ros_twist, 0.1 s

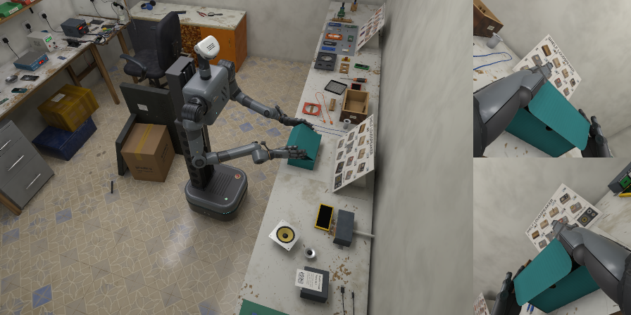R 582 -5 933, 29 96 0, 95 -29 4, 28, tips 58 103 74, 33 143 97, 6 152 102, -22 143 99. L 576 104 936, 40 -91 0, -91 -40 -4, 29, tips 58 -103 74, 33 -143 96, 6 -154 100, -22 -143 100. Base. Camera 810 -1252 2260, -28 59 -76, 92 38 -5

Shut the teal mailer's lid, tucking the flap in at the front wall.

right_twist: {linear: {x: -0.001, y: -0.047, z: 0.006}, angular: {x: 0.00, y: 0.00, z: 0.00}}
right_gripper: {position: 0.025}
right_thumb: {thumb_x: 0.000, thumb_y: 0.000, thumb_z: 0.000}
right_index: {index_x: 0.000, index_y: 0.000, index_z: 0.000}
right_middle: {middle_x: 0.000, middle_y: 0.000, middle_z: 0.000}
right_ring: {ring_x: -0.010, ring_y: 0.006, ring_z: -0.014}
left_twist: {linear: {x: -0.004, y: 0.052, z: 0.005}, angular: {x: 0.00, y: 0.00, z: 0.00}}
left_gripper: {position: 0.024}
left_thumb: {thumb_x: 0.000, thumb_y: 0.000, thumb_z: 0.000}
left_index: {index_x: 0.000, index_y: 0.000, index_z: 0.000}
left_middle: {middle_x: 0.000, middle_y: 0.000, middle_z: 0.000}
left_ring: {ring_x: 0.000, ring_y: -0.008, ring_z: -0.011}
cmd_vel: {linear: {x: 0.000, y: 0.000}, angular: {z: 0.00}}
